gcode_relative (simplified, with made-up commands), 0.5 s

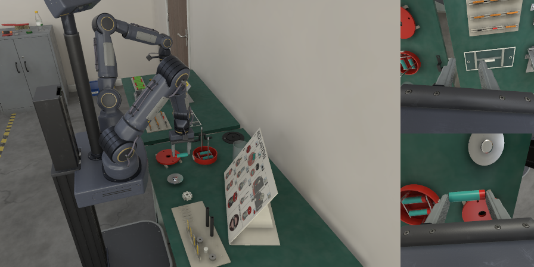R 344 -20 108, -6 5 -100, -100 0 6, 64. L 380 372 311, 0 0 -100, 20 98 0, 40. Base. Camera 59 -1211 983, 26 81 -53, 95 -31 -1

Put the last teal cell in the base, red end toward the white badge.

T1 G91 G1 X100.9 Y56.1 Z4.5 A0.0 B1.4 C0.0 S53.8
T2 G91 G1 X-0.1 Y0.3 Z-0.1
